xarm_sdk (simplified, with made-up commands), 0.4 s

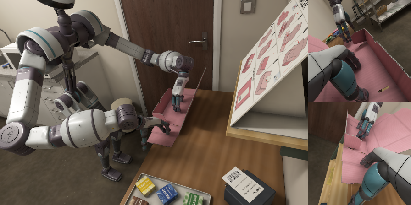R 690 -256 872, 7 -4 -100, 40 92 -1, 119, tips 22 -14 152, 30 130 153, 6 130 155. L 715 53 862, 1 0 -100, -3 100 0, 75, tips 21 -10 153, 30 -105 154, 6 -105 154. Base. Camera 1068 -832 1576, -42 70 -58, 90 40 -16
right.set_servo_cartesian([690.4, -255.8, 872.0, -179.4, 4.9, 156.5])
right.set_gripper_position(850)
right.move_thumb(21.8, -13.8, 151.8)
right.move_index(30.0, 130.0, 153.4)
right.move_middle(6.0, 130.2, 154.8)
left.set_servo_cartesian([715.2, 53.4, 862.3, -179.8, 0.5, -178.3])
left.set_gripper_position(534)
left.move_thumb(21.1, -10.0, 152.8)
left.move_index(29.9, -105.2, 154.0)
left.move_middle(6.0, -105.2, 153.9)
base.move(0.0, 0.0, 0.0)

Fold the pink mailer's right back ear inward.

right.set_servo_cartesian([771.4, -272.5, 871.1, -178.5, -8.8, 151.1])
right.move_thumb(21.7, -14.6, 151.4)
right.move_index(30.0, 130.0, 153.7)
right.move_middle(5.6, 130.6, 154.4)
left.set_servo_cartesian([715.0, 54.5, 851.6, -180.0, 0.3, -178.4])
left.set_gripper_position(536)
left.move_thumb(21.8, -10.8, 153.1)
left.move_index(30.3, -105.1, 154.4)
left.move_middle(6.0, -105.0, 154.3)
base.move(-0.1, -0.1, 0.0)
